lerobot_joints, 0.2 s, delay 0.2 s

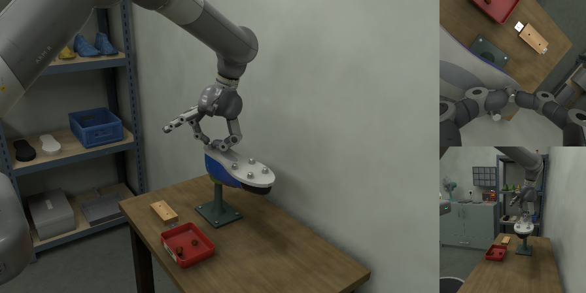R joints 8 41 19 82 -21 78 -138, 651 113 231, -14 22 -97, -53 81 26, 8, tips 0 -19 157, 30 121 160, 0 13 160, -30 121 160. Torso joints 747. Camera 128 -648 644, 54 73 -41, 81 -59 0
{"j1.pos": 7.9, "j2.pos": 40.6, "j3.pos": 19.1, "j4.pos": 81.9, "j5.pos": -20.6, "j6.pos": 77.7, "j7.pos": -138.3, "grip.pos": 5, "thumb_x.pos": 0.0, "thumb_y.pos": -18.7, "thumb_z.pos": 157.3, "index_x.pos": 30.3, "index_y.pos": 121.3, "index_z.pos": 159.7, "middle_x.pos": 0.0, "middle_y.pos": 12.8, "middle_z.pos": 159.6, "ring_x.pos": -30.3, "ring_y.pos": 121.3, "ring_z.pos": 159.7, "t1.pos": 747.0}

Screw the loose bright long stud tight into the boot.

{"j1.pos": 5.4, "j2.pos": 34.0, "j3.pos": 13.0, "j4.pos": 92.0, "j5.pos": -7.2, "j6.pos": 61.8, "j7.pos": -103.0, "grip.pos": 0, "thumb_x.pos": 0.0, "thumb_y.pos": 0.5, "thumb_z.pos": 146.4, "index_x.pos": 30.3, "index_y.pos": 108.6, "index_z.pos": 168.9, "middle_x.pos": 0.0, "middle_y.pos": -13.7, "middle_z.pos": 141.0, "ring_x.pos": -30.3, "ring_y.pos": 108.6, "ring_z.pos": 168.9, "t1.pos": 747.0}
